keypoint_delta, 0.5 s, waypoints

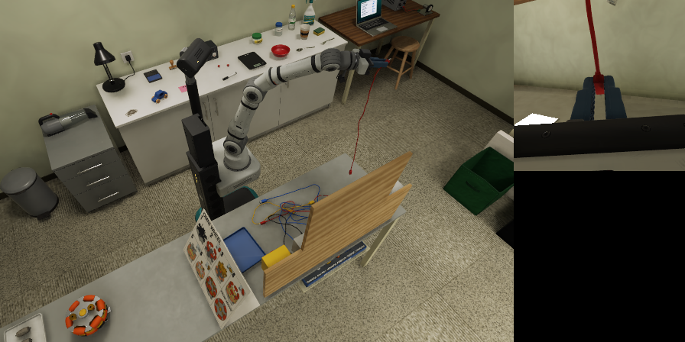R 494 710 1103, 98 16 15, -15 1 99, 11. Base. Camera 1481, 0 78 62, 100 1 0

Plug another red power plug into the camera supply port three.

R553524507502462517504461496 B500500500
